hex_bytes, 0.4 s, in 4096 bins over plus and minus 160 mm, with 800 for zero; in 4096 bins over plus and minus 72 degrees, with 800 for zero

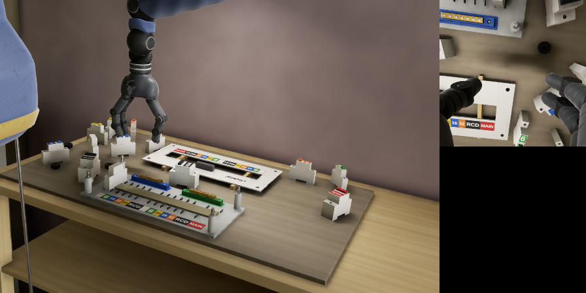R -198 476 1411, 0 100 0, -92 0 39, 90, tips 0 -57 177, 15 56 178, -15 55 178. Base. Camera 598, 3 33 94, 100 -8 0

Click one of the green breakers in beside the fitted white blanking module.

5348D3804804803BEA69A800800800800800800800800800800800800
